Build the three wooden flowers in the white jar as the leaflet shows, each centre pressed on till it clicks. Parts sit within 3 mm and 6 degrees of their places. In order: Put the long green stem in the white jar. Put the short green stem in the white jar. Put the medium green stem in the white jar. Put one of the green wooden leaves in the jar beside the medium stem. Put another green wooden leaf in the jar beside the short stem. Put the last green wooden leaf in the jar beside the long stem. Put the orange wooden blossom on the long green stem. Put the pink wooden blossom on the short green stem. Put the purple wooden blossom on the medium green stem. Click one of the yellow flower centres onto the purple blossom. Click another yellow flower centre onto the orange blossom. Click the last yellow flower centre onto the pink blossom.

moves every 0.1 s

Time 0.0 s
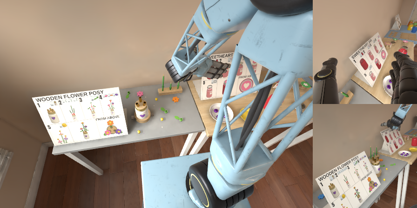C555 R567628403565538566566514426152t500408676i530590678m500590678r470590678e537507293

hold
Ri500503499r500503499
Ri500513494r500513494
Ri500520490r500520490
Ri500528483r500528483
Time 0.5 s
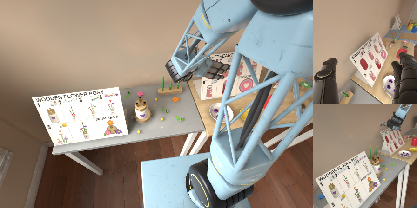C555 R567628403565538566566514426152t500408676i530605671m500590678r470605671e537507293

Ri500522485r500522485
Ri500512491r500512491
Ri500506495r500506495
Ri500503497r500503497
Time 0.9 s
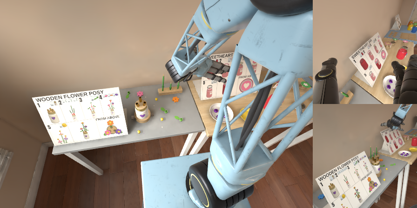C555 R567628403565538566566514426152t500407676i530622659m500590678r470622659e537507293

hold
R500499500t500504500i500502498m500497500r500502498
R500498500t500507500m500493500
R500497500t500510500m500490500
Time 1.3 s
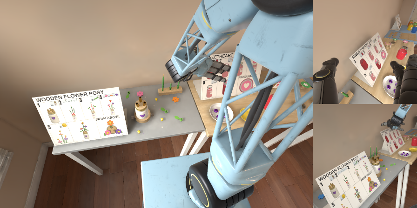C555 R566627403565538566566514426149t500413676i530622660m500585679r470622660e537507293

Rt500510500m500490500
Rt500510499m500490499
Rt500508499m500490499
Rt500507499m500489499
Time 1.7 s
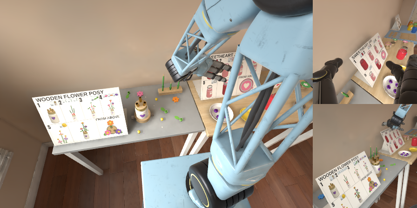C555 R566627403565538566566514426126t500423676i530622660m500573678r470622660e537507293

Rt500506500m500489500
R500500502t500507500m500489500 B498500500
R500500504t500508500m500489500 B496500500
R500500506t500508500m500489500 B494500500
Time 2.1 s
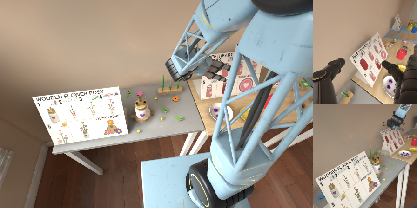C555 R566627404565538566566514426103t500431676i530622660m500558678r470622660e537507294

R499500508t500509500m500489500 B492500500
R498500509t500509500m500488498 B491500500
R498500510t500509500m500488493 B489500500
R499500512t500509500m500488488 B487500500
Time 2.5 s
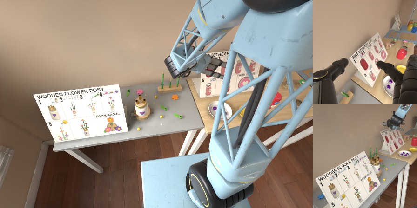C555 R566627408565538566566514426078t500441676i530622660m500542673r470622660e536508297

R499499513t500509500m500490485 B486500500
R498500514t500509500m500490489 B486500501
R498501515t500510496m500490494 B485500501
R498500516t500511490m500490498 B484500500
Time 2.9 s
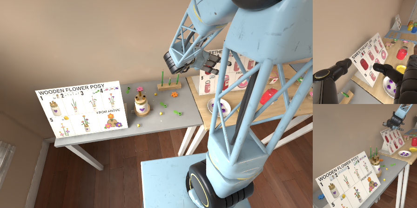C555 R565627414565538566566514426058t500450675i530622660m500531661r470622660e535509300

R498499515t500511486m500494500 B484500500
R498499515t500510485m500495500 B484500500
R498500515t500510490m500497500 B485500500
R499500514t500508495 B485500500
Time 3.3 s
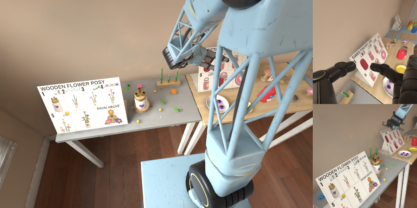C555 R564627421565538566566514426034t500466658i530622660m500524660r470622660e533511306

R499500514t500507499 B486500500
R499499512t500506501 B487500500
R498500511t500506501 B488500501
R498501510t500502500m500498499 B490500501
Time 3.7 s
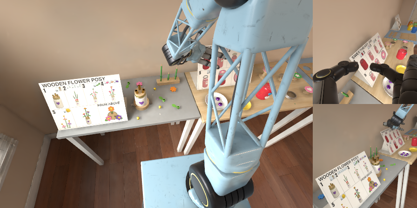C555 R563627427565538566566514426027t500473658i530622660m500523660r470622660e532512310

R499500508t500504498i500500499m500493497r500500499 B492500500
R500500506t500502500i500503497m500499500r500503497 B494500500
R500500504t500502499i500503497m500498499r500503497 B495500500
R499500503t500501501i500503497m500504502r500503497
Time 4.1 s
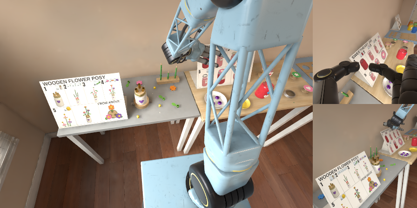C555 R563627429565538566566514426022t500475657i530620661m500520659r470620661e532513311

Ri500503497m500503501r500503497
hold
Ri500503497r500503497
Ri500506494r500506494
hold
Ri500507494r500507494
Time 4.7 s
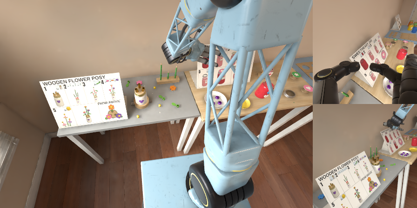C555 R563627429565538566566514426024t500475658i530618662m500523660r470618662e532513311

hold
Ri500503497r500503497
Ri500503497r500503497
Ri500503497r500503497
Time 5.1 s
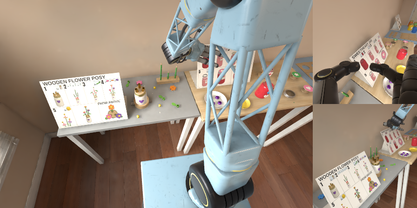C555 R563627429565538566566514426024t500475658i530621661m500523660r470621661e532513311

hold
hold
R500501500e498497505
Ri500504496r500504496e497494508
Re496492510
